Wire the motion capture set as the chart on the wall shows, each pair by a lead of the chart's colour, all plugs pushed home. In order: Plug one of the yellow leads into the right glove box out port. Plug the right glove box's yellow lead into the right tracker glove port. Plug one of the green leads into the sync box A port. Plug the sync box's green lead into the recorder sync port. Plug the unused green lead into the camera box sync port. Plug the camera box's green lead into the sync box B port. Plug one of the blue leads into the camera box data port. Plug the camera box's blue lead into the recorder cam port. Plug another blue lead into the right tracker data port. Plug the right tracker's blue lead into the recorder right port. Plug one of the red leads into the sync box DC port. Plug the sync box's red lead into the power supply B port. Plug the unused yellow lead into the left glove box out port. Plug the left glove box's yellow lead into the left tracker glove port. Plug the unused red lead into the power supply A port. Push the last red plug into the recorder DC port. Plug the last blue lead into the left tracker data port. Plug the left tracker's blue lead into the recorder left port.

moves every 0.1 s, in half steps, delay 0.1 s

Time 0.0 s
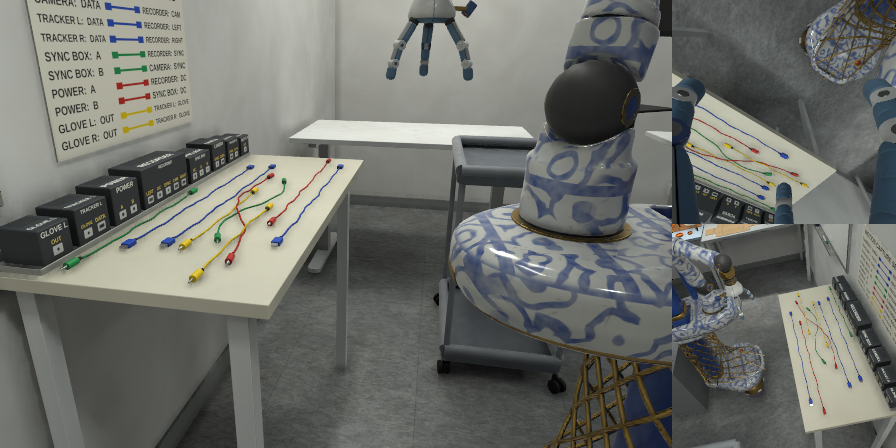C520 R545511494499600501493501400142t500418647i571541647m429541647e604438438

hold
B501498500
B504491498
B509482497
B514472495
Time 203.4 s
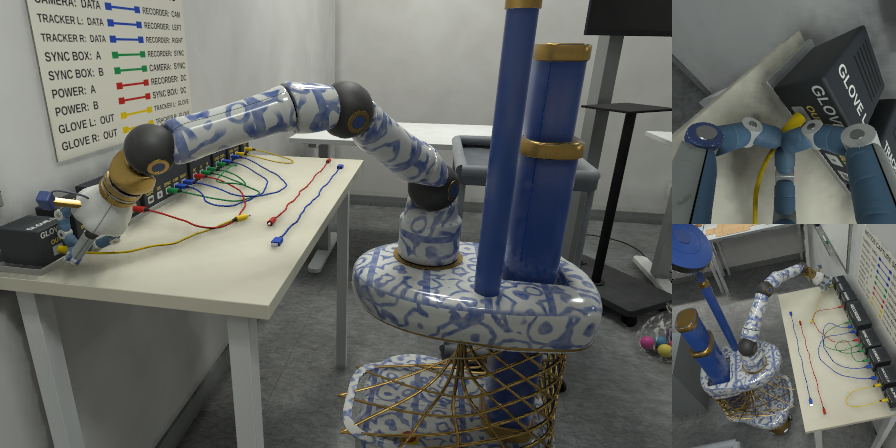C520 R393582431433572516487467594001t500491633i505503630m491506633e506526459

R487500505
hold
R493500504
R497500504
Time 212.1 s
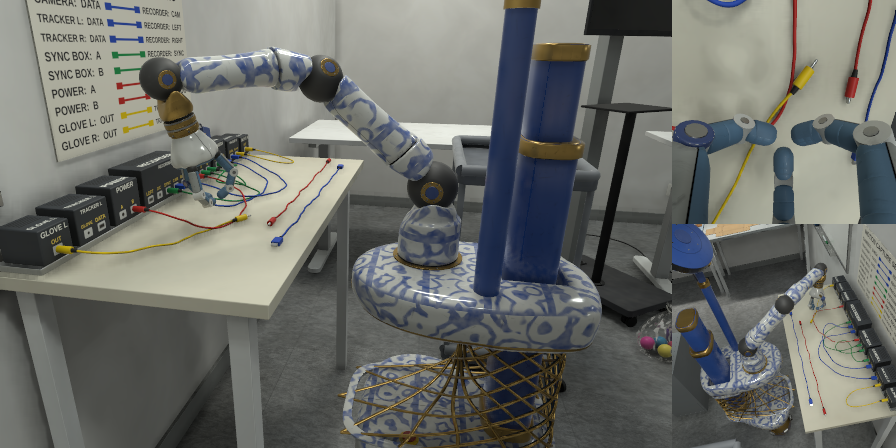C520 R442575479527595516584484448015t500484633i513508633m486508632e494516513

R508508511510474485500
R509506509509482491500
R505504504504490495500
hold
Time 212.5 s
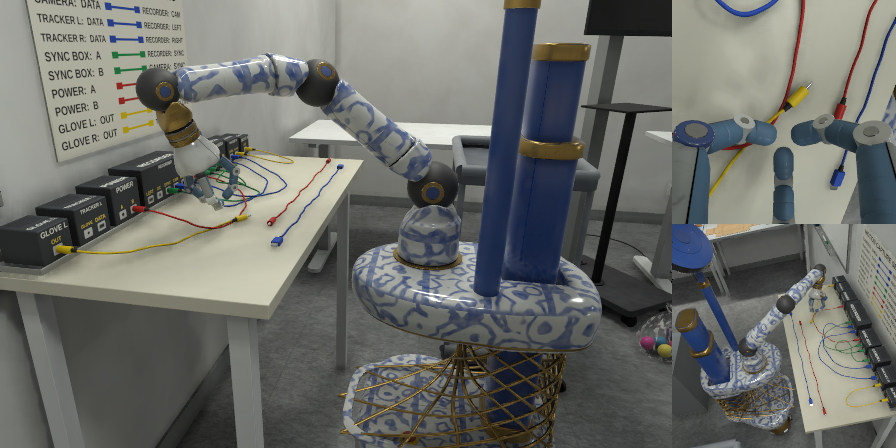C520 R444576482532591527591479464015t500484633i513508633m486508632e492518511

hold
hold
R521514518509504488500
R540530535518508479500e498502496
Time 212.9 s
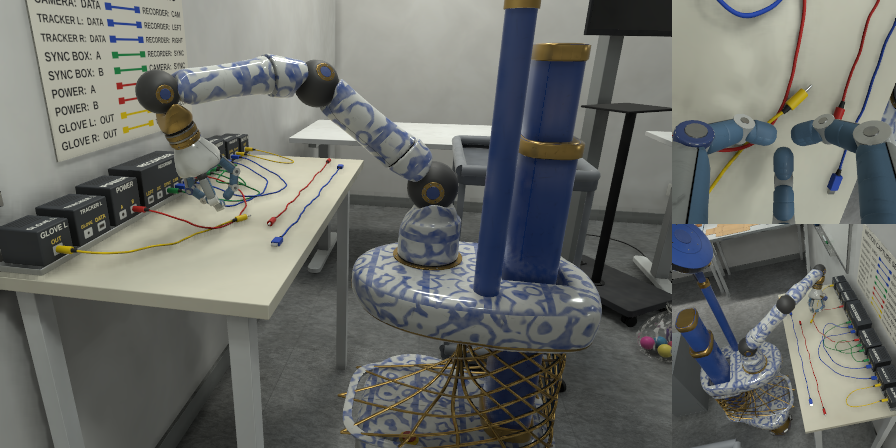C520 R444577482532590528591478465015t500484633i513508633m486508632e491518511

R532538530515508482500e498502496
R513536511
R501532502
R500526500
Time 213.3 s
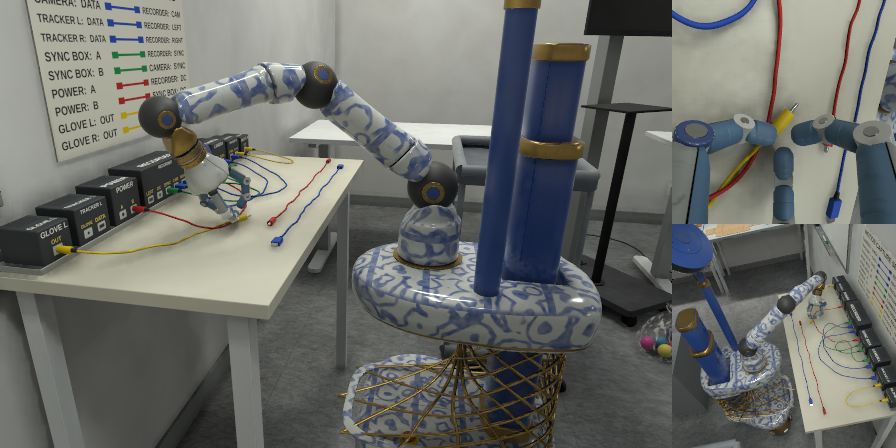C520 R450584487543584534587472459015t500484633i513508633m486508632e491519511

R501516502
R498508501
R500504500
hold
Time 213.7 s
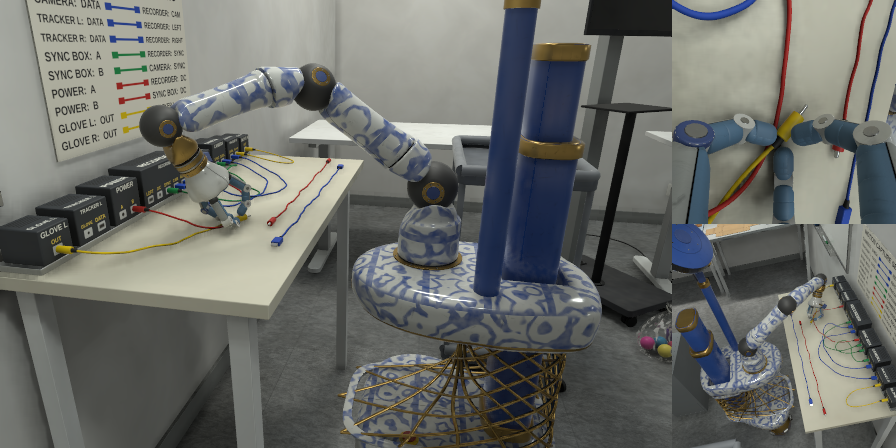C520 R450588487543584534587472459015t500484633i513508633m486508632e490520511

R500500500
Rm500500501
Rt500503500i498498500m502499501
R500502500t500506500i496497500m504498501
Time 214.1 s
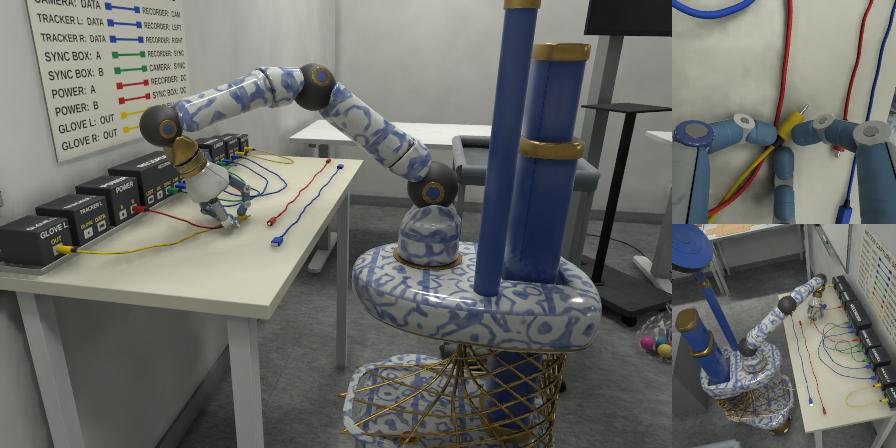C520 R450588487542584534587472459015t500484633i513508633m487508632e490520511

Ri496497500m504497500
R500504500t500500499i500500499m505497500
R501506502t500499499i500500499m505497499
Rt500501499i498499499m501499499
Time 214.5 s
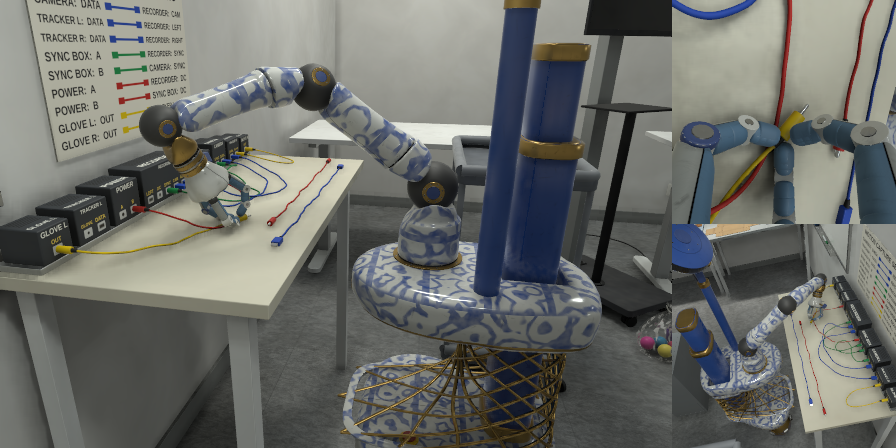C520 R450588487542584534587473459009t500487633i513507633m491505633e490520511

R500506500t500504498i494497498m503498497
R500504500t500505498i493497497m504498496
hold
R500496500
R502488499
